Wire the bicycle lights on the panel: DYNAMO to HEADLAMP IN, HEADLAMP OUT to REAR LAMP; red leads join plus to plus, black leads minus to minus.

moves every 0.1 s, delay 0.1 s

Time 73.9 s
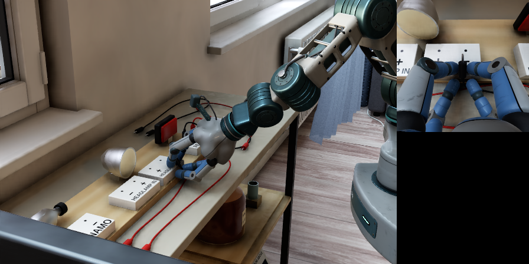C522 R487632532432567531573553544025t500478658i522500658m500522658r479500658e582544527

R501499499m500499499r501500499
R501499500t500505498i493500497m500496497r504500497
Ri494500498m500497498
Rr503500499
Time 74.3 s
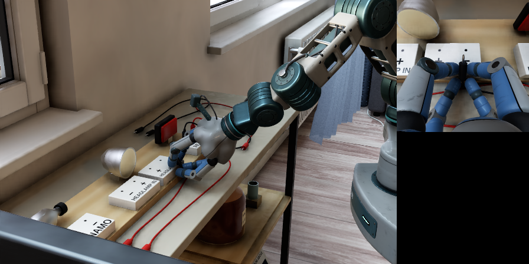C522 R488632532432567531573553544017t500481657i519500657m500517656r483500656e583544527

hold
hold
R501497499
R502494499500500499500
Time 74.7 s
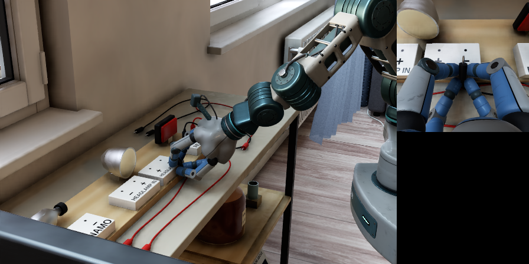C522 R488631532432567531573553544016t500481657i519500657m500516656r485500656e583543527

R501491499499498496500
R498490501497497493500e500488513
R498490502496496492500e498487516
R498490501496496491500e498489515
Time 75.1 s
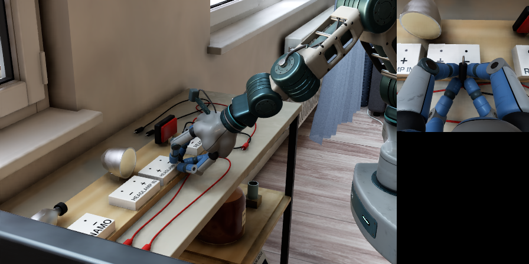C522 R488628532436572527575549545016t500481657i519500657m500516656r485500656e583539531

R498492501497496491500
R496495502497496491500
R496496503496496491500
R496496503496496491500
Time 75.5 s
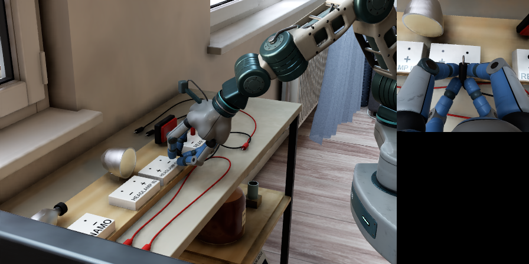C522 R487625532445581520578541547016t500481657i519500657m500516656r485500656e582537536

R496496503497496491500
R495496502497496491500
R496496503497496491500
R496496503497496491500
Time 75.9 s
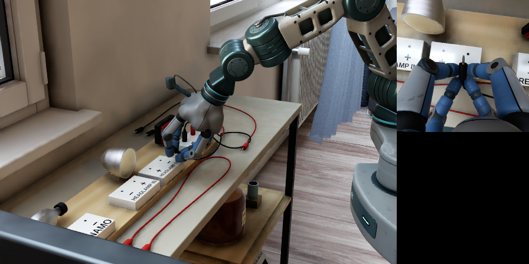C522 R485624533455588513580533550016t500481657i519500657m500516656r485500656e578537539

R495497503498496491500
R495497502498496491500
R495497502498496491500
R496497503498496491500
